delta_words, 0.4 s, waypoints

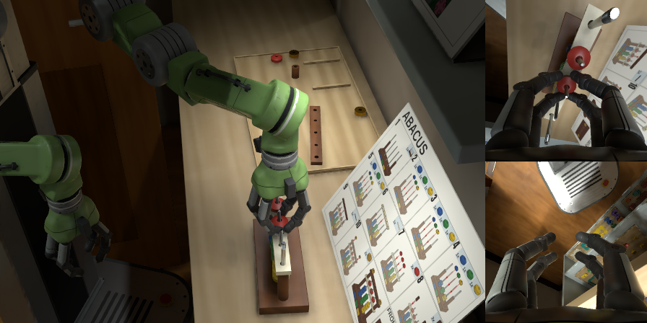R -338 940 799, 0 100 0, 69 0 72, 30, tips 18 -23 146, 18 23 147, -18 23 147, -18 -23 147. L 35 852 799, 0 100 0, 93 0 37, 9, tips 19 13 146, 18 -12 145, -18 -7 145, -18 8 145. Base. Camera 982, -2 66 75, 100 4 0

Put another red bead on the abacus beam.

R right 0 open 1t500499500i500501500m500501500r500499500 L left 1 up 1 away 1 open 3t500502500i500499500m500499500r500501500
